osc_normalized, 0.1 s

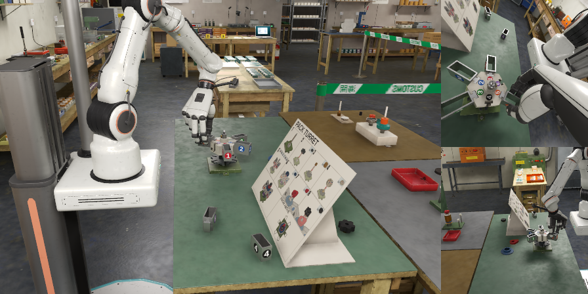R 362 289 975, 8 13 -99, -49 -86 -15, 24, tips 21 45 176, 35 90 178, 10 91 178, -15 61 79, -31 60 72. Base. Camera 269 -1055 1489, 11 92 -38, 99 -11 1

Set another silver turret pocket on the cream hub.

[0.001, 0.001, -0.011, 0.000, 0.000, 0.000, 0.86, 0.000, 0.000, 0.000, 0.000, 0.000, 0.000, 0.000, 0.000, 0.000, 0.000, 0.000, 0.000, 0.000, 0.000, 0.000, 0.000, 0.000, 0.000]
